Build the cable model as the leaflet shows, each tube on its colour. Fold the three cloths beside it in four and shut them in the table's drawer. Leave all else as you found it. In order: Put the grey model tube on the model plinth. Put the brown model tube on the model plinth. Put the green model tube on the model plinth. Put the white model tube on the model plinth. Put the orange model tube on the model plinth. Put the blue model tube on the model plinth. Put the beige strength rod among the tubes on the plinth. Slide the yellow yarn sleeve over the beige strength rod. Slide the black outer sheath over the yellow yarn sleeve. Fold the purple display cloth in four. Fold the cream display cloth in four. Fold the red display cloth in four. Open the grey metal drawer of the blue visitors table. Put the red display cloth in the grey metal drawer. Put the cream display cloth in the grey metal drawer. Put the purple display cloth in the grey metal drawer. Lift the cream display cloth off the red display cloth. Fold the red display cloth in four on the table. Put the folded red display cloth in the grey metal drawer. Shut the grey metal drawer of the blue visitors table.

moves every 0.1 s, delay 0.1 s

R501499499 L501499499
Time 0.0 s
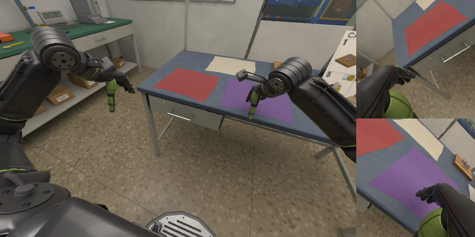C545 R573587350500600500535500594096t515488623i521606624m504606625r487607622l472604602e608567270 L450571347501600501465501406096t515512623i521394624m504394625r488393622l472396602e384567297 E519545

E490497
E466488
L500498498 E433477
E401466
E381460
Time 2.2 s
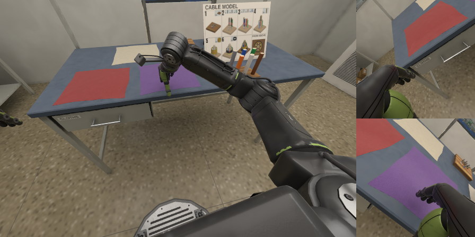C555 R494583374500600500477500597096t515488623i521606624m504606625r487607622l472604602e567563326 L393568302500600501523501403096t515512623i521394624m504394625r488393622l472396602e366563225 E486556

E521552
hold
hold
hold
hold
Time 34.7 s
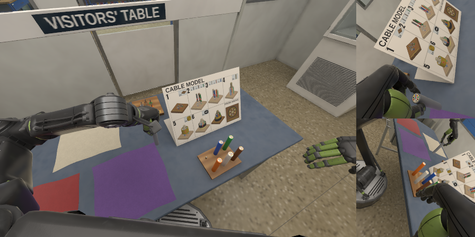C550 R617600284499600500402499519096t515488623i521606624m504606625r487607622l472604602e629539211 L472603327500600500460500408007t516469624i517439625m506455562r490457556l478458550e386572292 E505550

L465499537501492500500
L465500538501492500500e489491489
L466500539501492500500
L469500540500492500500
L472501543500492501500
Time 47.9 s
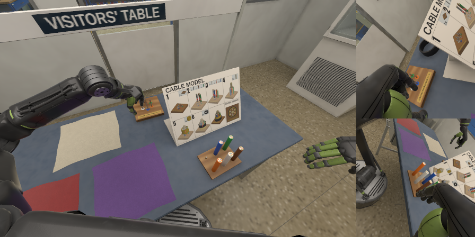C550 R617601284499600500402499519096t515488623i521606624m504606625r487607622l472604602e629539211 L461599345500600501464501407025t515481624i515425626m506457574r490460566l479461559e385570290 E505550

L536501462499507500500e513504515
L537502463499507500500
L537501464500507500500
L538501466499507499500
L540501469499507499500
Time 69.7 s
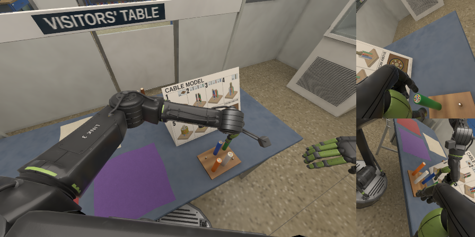C550 R616601284499600500402499519096t515488623i521606624m504606625r487607622l472604602e629538211 L557621324500600500434500425020t515478624i515430625m506457574r490460566l478461559e463570315 E505550

hold
Lt500501500m500500501
Lt500494500i499503501
hold
Li500504500
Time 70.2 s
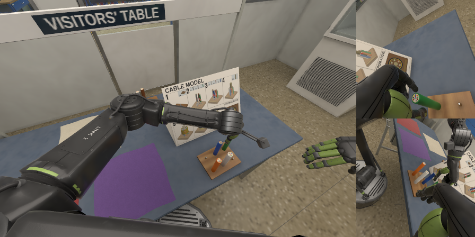C550 R616601284499600500402499519096t515488623i521606624m504606625r487607622l472604602e629538211 L557622324500600500434500425017t515475625i515430626m506457574r490460566l478461560e463570315 E505550

Lt500495500i500507500
Lt500495500i501507500
Lt500495500i500506500
Lt500497500i501507500
Lt501494498i501508498m500500499r500500499l501500499
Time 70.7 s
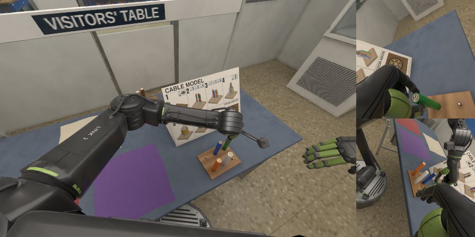C550 R616601284499600500402499519096t515488623i521606624m504606625r487607622l472604602e629539211 L557622324500600500434500425007t515469625i515437626m506457574r490460566l478461560e463570315 E505550

Lt501487496i502514495m500500497r500500497l501500497
Lt502481493i503518493
Lm500500497r500500497
Lt502480494m500500497r500500497l501500497
Lt502482494i503518494m500500497
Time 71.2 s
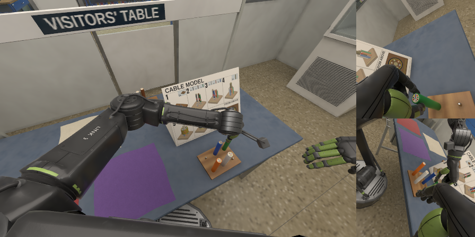C550 R616601284499600500402499519096t515488623i521606624m504606625r487607622l472604602e629538211 L557622324500600500434500425005t515468624i516439626m506457571r490460563l479461557e463570315 E505550

Lm500500497r500500497
Lt502481494m500500497r500500497l500500498
hold
Lm500500497r500499497l500500498
hold
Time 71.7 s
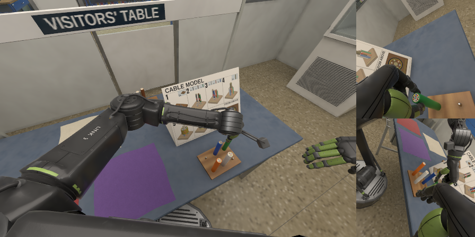C550 R616601284499600500402499519096t515488623i521606624m504606625r487607622l472604602e629538211 L557622324500600500434500425005t515468624i517439626m506456567r490460559l479461553e463570315 E505550

L499495499t503482494m500500497l500499498
L499490499
L499484499m500499498r499499499
L498480500
L498475500m500499499r500499499l500499499
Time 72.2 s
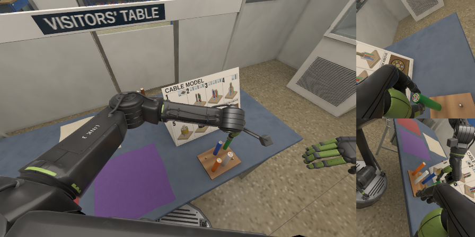C550 R616601284499600500402499519096t515488623i521606624m504606625r487607622l472604602e629538211 L557617324500600500434500425006t515468624i517439626m506456563r490459557l478460551e463568316 E505550

L499470499
L499465499
L499461499t504482494r500498499e503469503
Re500501500 L499455499e503461502
L496454499500499500500e501472502
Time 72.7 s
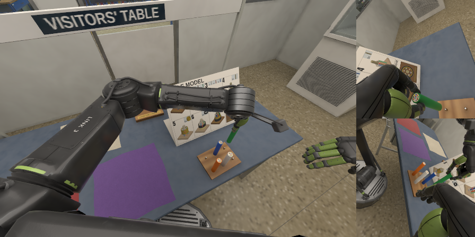C550 R616601284499600500402499519096t515488623i521606624m504606625r487607622l472604602e629538211 L557597324500600501434501425006t516468624i517439626m506455563r490457556l478459551e463554317 E505550

L481465495499498500500e489486503
L464479492499497500500e473492505
L453490490500496500500e465495505
L450497489500496500500
L451498488500496501500
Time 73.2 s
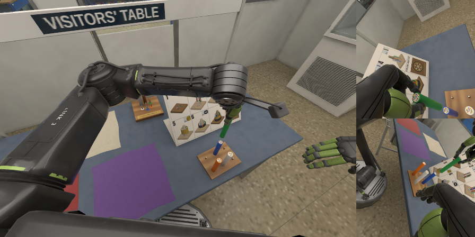C550 R616600284499600500402499519096t515488623i521606624m504606625r487607622l472604602e629538211 L539586320501600500438501421006t516468625i517439626m506455563r490457555l478459550e448549320 E505550

L451499488499496501500
L451500488499496501500
L450500490500496500500
L450500492500496500500e455501492
L449500496499496501500e454499488
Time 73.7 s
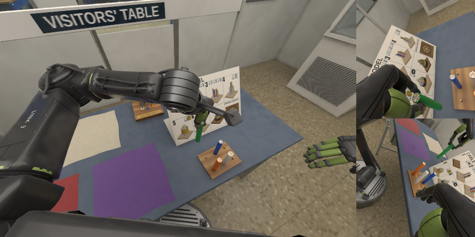C550 R616600284499600500402499519096t515488623i521606624m504606625r487607622l472604602e629538211 L513586316501600501444501417006t516468625i517439626m506455563r490457555l478459550e425551318 E505550

L449499502499495501500e452499484
L451500507499495500500
L452499513500494500500
L454499519500493501500
L457499525499492501500
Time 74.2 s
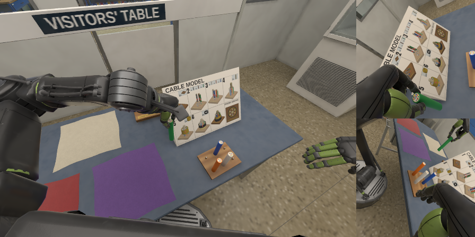C550 R617601284499600500402499519096t515488623i521606624m504606625r487607622l472604602e629539211 L488587322500600500453500411006t516468625i517439626m506455563r490457555l478459550e400553307 E505550

L460499529500492500500
L462498532500493500500
L464498533500493501500
L464498534500493500500
L465499535501493500500e485498485
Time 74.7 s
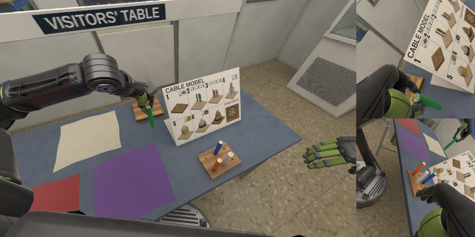C550 R617601284499600500402499519096t515488623i521606624m504606625r487607622l472604602e629539211 L471587338500600499465499406006t516468625i517439626m506455563r490457555l478459550e389554298 E505550

L467499537501492500500
L471498540501492500500
L476498543500493500500
L481498545500494501500
L487498546501496501500
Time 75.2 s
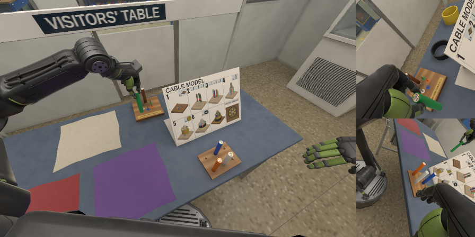C550 R617601284499600500402499519096t515488623i521606624m504606625r487607622l472604602e629539211 L455586362500600499478499402006t516468625i517439626m506455563r490457555l478459550e387554296 E505550

L492498547501498500500t504481494i501518493
L497498547501498500500e522497520
L501497547
L504497548502498500500
L506498547501498500500t500482494
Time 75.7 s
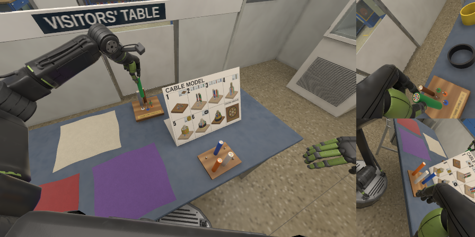C550 R617600284500600500402499519096t515488623i521606624m504606625r487607622l472604602e629538211 L454585388500600499482499402006t519468625i515439626m507455562r490457555l478459550e401553307 E505550

L506502546501498500500
L506508541
L504521526
L501532509t498482494
L499534500e499514499
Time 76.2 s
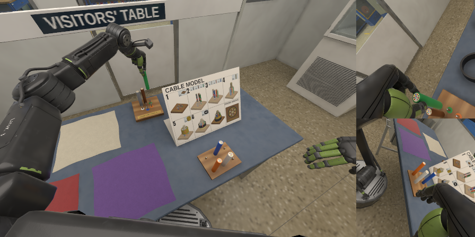C550 R617601283499600500402499519096t515488623i521606624m504606625r487607622l472604602e629538210 L456594405500600499484499401006t519468625i515439626m507455562r490457555l478459550e416556314 E505550

L499530498501499500500t497488496i502513496
L500524499t498492498i502509497
L500520499501500500500r499500501l500500501
L500515499m500500501
L499510499
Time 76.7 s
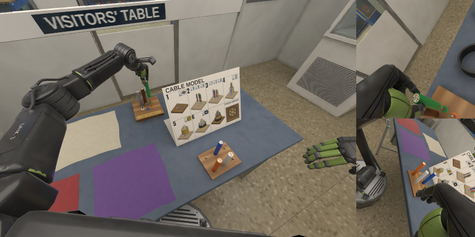C550 R617601283499600500402499519096t515488623i521606624m504606625r487607622l472604602e629538211 L457607406500600500484500401007t516469625i516439626m507455563r490457556l478459551e416561314 E505550

L499505499t501489497
Li501510497
hold
Lt501489497m500500499r500500499
L499499498t501488497i501511497
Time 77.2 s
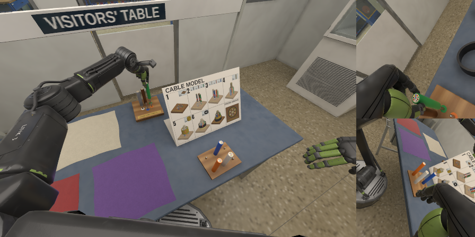C550 R617601283499600500402499519096t515488623i521606624m504606625r487607622l472604602e629538211 L457608406500600500485500401007t516469625i516439626m507455563r489457556l478459551e416562314 E505550

hold
L498501497t501487496
L499502497i502513496
L499503497500501500500
L500503497
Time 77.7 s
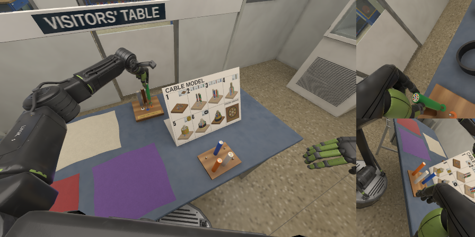C550 R617601283499600500402499519096t515488623i521606624m504606625r487607622l472604602e629538211 L457610405500600500484500401006t516468625i515438626m507455562r490457556l478459551e415563313 E505550

L500504498t501487496i502514495
L499504499
L499504499
L499504499t501486496i502514496
L499504499t501485495
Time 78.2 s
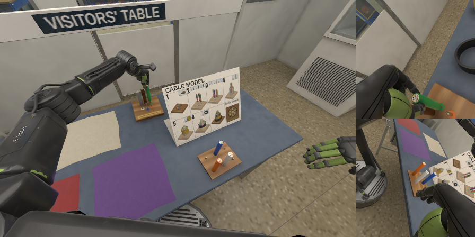C550 R617601283499600500402499519096t515488623i521606624m504606625r487607622l472604602e629538211 L457612405500600500484500401006t516468625i515439626m507455562r490457556l478459551e415564313 E505550

L499504499i503515495
L499504499
L499504498t501485495i503516494
L499504498t501484495
L499504499
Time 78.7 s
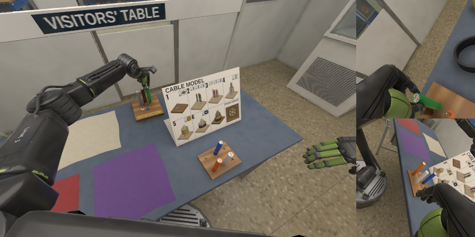C550 R617601283499600500402499519096t515488623i521606624m504606625r487607622l472604602e629538211 L457615404500600500484500401006t515468624i516439626m507455562r490457556l478459551e415565313 E505550

L499504499t502483495i502516495
L499504499
L498504499t502482494i502517494
L499504499
L499503499i503518493
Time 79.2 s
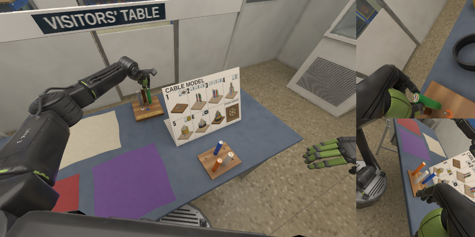C550 R617601283499600500402499519096t515488623i521606624m504606625r487607622l472604602e629538211 L457618405500600500484500401006t515468624i515439626m507455562r490457556l478459551e416567313 E505550

L499503499t502482494
L498503499
L499503498
L499499499
hold
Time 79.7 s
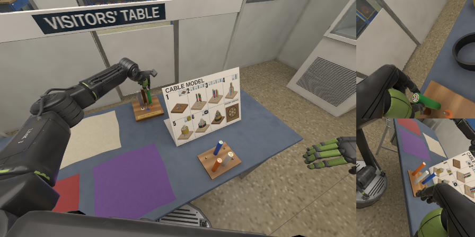C550 R617601284499600500402499519096t515488623i521606624m504606625r487607622l472604602e629538211 L457618405500600500484500401006t515468624i517439626m507455562r490457556l478459551e416567313 E505550

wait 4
Lt502489497i501511497
Lt500498500i500502500
Lt500502500i500498500
Lt500504500i500497500
Lt500508499i500493499m500500502r500501501l500501501
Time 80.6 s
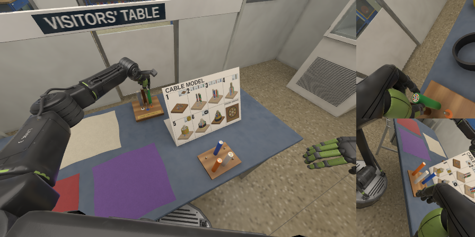C550 R617601283499600500402499519096t515488623i521606624m504606625r487607622l472604602e629538211 L457618405500600500484500401009t515470625i517437626m507455562r490457556l478459551e416567313 E505550

Lt500508499i499492499m500501506r500500503l501501504
Lt500505500i499495500m500501509r500502506l501501503
Lt500501500i499498500m500501507r500501503l501502504
Lm500500506r501503504l501501504
Lr500502504l501501504
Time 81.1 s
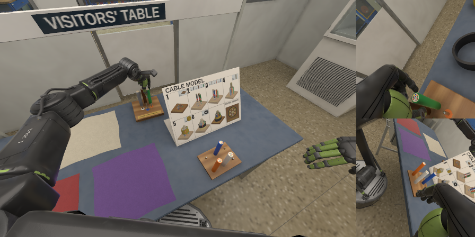C550 R617601283499600500402499519096t515488623i521606624m504606625r487607622l472604602e629538211 L457618405500600500484500401019t515477624i516430625m507457571r490459561l478461555e416567313 E505550

hold
Lr500500502l500500502
Lr500499502
L499496499
L499490499
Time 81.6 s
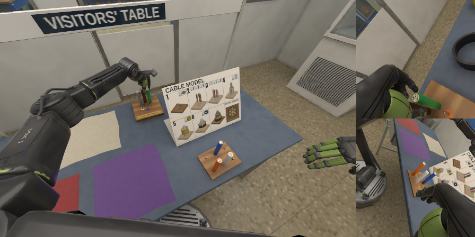C550 R617601283499600500402499519096t515488623i521606624m504606625r487607622l472604602e629538211 L457618405500600500484500401018t515476624i516430625m507457574r490460566l479461560e416567313 E505550

L499482498t500501500i500499500
L499473498
L498469492t500502500i500498500
L495470478500501500500
L491477464499503500500t500502500
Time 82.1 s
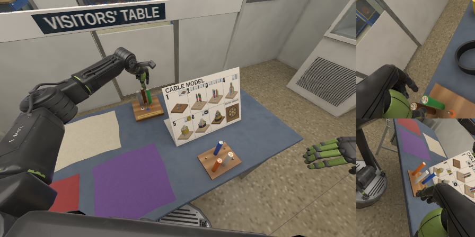C550 R617601283499600500402499519096t515488623i521606624m504606625r487607622l472604602e629538211 L456605400500600500483500401021t515478624i516428625m507456574r490460566l479461560e410562311 E505550

L490485455499504499500
L490492451499504499500t500502500i500499500e462496475
L491494450499503500500
L493495450499503500500t500502500i500498500
L498496449499504499500
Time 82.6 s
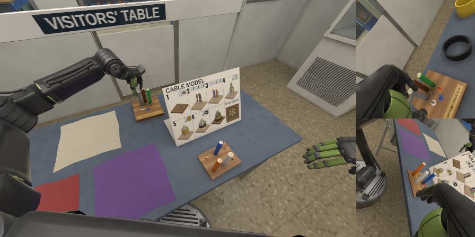C550 R617601284499600500402499519096t515488623i521606624m504606625r487607622l472604602e629538211 L452600379499600501478500403023t515480624i516427625m507456574r490460566l479461560e394561301 E505550

L503496450499505499500
L509497451499505500500
L516499452499506500500
L522499454499507499500e492497491
L527499457499507499500
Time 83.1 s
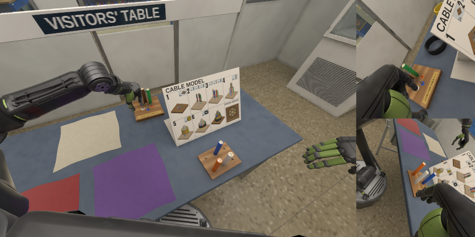C550 R617601284499600500402499519096t515488623i521606624m504606625r487607622l472604602e630539211 L457599351500600501467501405025t515481624i516425625m507456574r490460566l479461560e382560289 E505550

L530500460499507500500
L533501462499507500500
L534502464499506500500
L535502465499506500500
L535501465499507500500
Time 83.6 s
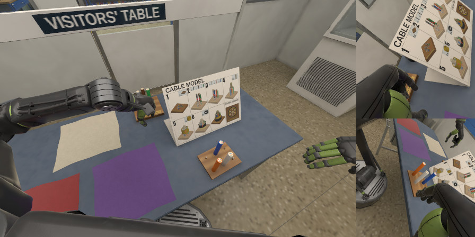C550 R617601284499600500402499519096t515488623i521606624m504606625r487607622l472604602e629539211 L475600330500600500456500410025t515481624i516425625m507456574r490460566l479461560e388562296 E505550

L535501466499507500500e526502524
L538502468500507500500e532504527
L540502472500506499500e540505528
L542502476500506499500e546507527
L544502479500506500500e552505526
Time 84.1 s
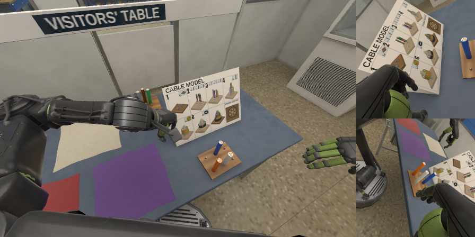C550 R617601284499600500402499519096t515488623i521606624m504606625r487607622l472604602e629539211 L496601314500600500446500416025t515481624i516425625m507456574r490460566l479461560e407564310 E505550

L545503483500505500500e553504523
L547503487500504500500e555504519
L548503490500504500500e554504514
L548503493500505499500e550502509
L547504494500505499500
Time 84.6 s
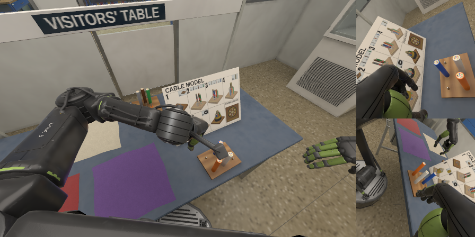C550 R617601284499600500402499519096t515488623i521606624m504606625r487607622l472604602e629539211 L521603308500600499439499421025t515481624i516425625m507456574r490460566l479461560e435566318 E505550

L547503495501504499500
L548503495501504499500
L546504495500504500500
L540506496500504500500
L531510497500503499500e527502495
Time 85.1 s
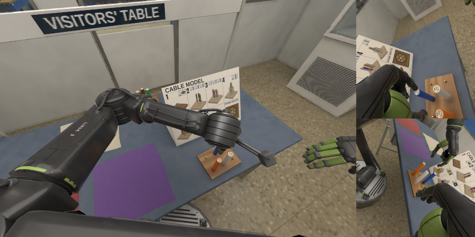C550 R616601284499600500402499519096t515488623i521606624m504606625r487607622l472604602e629538211 L546606305499600499433499426025t515481624i516425625m507456574r490460566l479461560e458567317 E505550

L518516498
L506518499501501499500
L500517499
L499511499
hold
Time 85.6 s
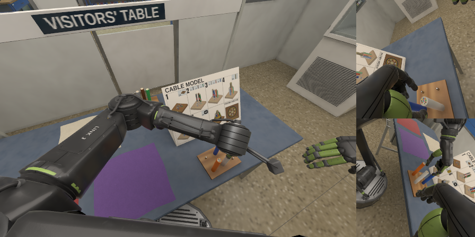C550 R616600284499600500402499519096t515488623i521606624m504606625r487607622l472604602e629538211 L551614305500600500431500427025t515481624i516425625m507456574r490460566l479461560e462570316 E505550

L499501499
hold
hold
L498500499
L498502499t500499500
L498505499t500494499i500505499r500500499l500500499
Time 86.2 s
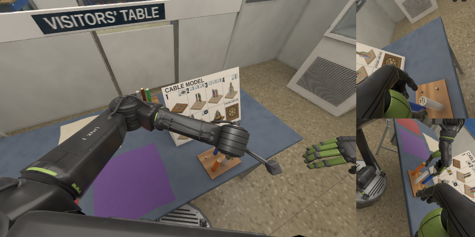C550 R616600284499600500402499519096t515488623i521606624m504606625r487607622l472604602e629538211 L551615305500600500432500427025t515481624i516425625m507456574r490460566l479461560e461572315 E505550

L499507500t500498500i499502500r500501500l501500500
L499508500t500495500i500505500r500500499
L499508499t500502501i500498501r500500501
L499508499t500496500i500504500r500499500
L499506499t500501500i500499500r500500501
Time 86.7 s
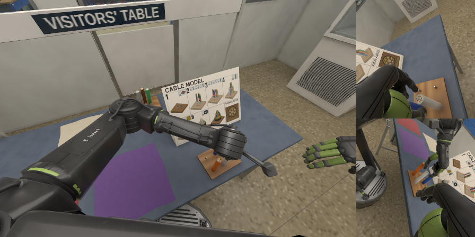C550 R616601284499600500402499519096t515488623i521606624m504606625r487607622l472604602e629538211 L551620305500600500432500427020t515477624i515428626m507456574r490460566l479461560e461574315 E505550

L499504499
L499502499i500499500
L499501499
hold
Lt500496500i500505500
